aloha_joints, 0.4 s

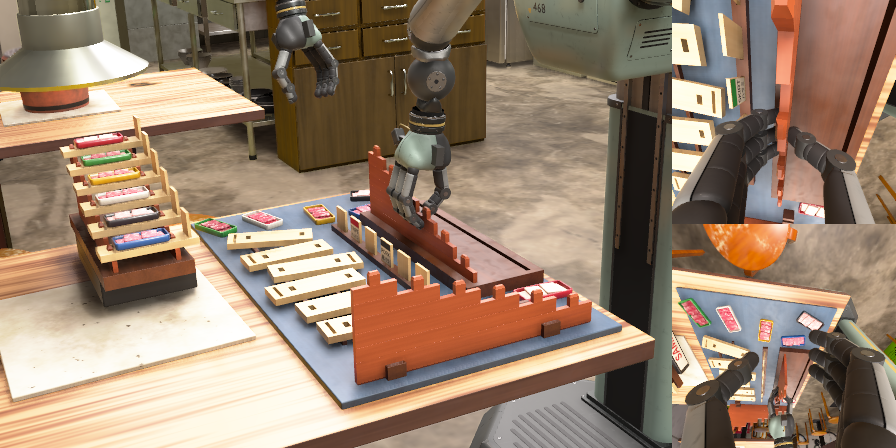R joints 139 69 -140 108 -75 28 -67, 446 -387 233, -6 26 -96, -98 -22 0, 58, tips 0 -39 145, 23 37 147, 0 37 147, -23 37 147. L joints 104 6 -120 115 -59 -6 -165, 410 -1 87, 11 -2 -99, -99 1 -11, 1, tips 0 11 144, 23 -9 146, 0 -8 146, -23 -8 146. Torso joints 690. Base. Camera 1080 1266 616, -36 -87 -35, -92 40 -5
[1.812, 0.106, -2.096, 2.012, -1.028, -0.099, -2.878, 0.01, 0.000, 0.011, 0.144, 0.023, -0.009, 0.146, 0.000, -0.008, 0.146, -0.023, -0.008, 0.146, 2.418, 1.200, -2.445, 1.888, -1.315, 0.488, -1.171, 0.46, 0.000, -0.039, 0.145, 0.023, 0.037, 0.147, 0.000, 0.037, 0.147, -0.023, 0.037, 0.147, 0.690, 0.000, 0.000, 0.000]

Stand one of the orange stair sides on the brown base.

[1.813, 0.109, -2.095, 2.015, -1.027, -0.100, -2.879, 0.05, 0.000, 0.014, 0.145, 0.023, -0.012, 0.147, 0.000, -0.011, 0.147, -0.023, -0.011, 0.146, 2.417, 1.200, -2.445, 1.888, -1.314, 0.487, -1.171, 0.46, 0.000, -0.039, 0.145, 0.023, 0.036, 0.146, 0.000, 0.036, 0.146, -0.023, 0.036, 0.146, 0.690, 0.000, 0.000, 0.000]
